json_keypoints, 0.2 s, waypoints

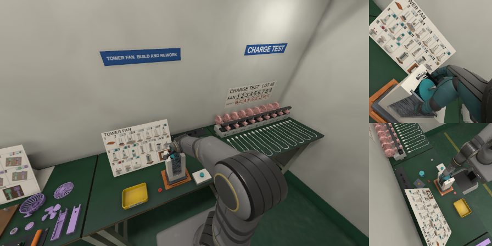R 454 22 221, 0 0 -100, 100 1 0, 64, tips 13 1 104, 20 78 106, 5 76 106. Base. Camera 20 128 775, 75 -29 -60, -36 -93 0
{"arm": {"points": [454.4, 21.6, 340.6, 412.6, 21.6, 220.6, 496.4, 22.2, 220.6], "thumb": [13.1, 0.5, 104.5], "index": [19.9, 78.3, 105.7], "middle": [4.9, 75.5, 105.6]}, "base": [0.0, 0.0, 0.000]}

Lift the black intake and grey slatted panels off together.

{"arm": {"points": [454.3, 21.6, 340.5, 417.9, 21.7, 220.5, 490.7, 22.2, 220.6], "thumb": [13.1, 12.5, 104.5], "index": [19.9, 73.3, 105.7], "middle": [4.9, 71.5, 104.6]}, "base": [0.1, 0.1, 0.000]}
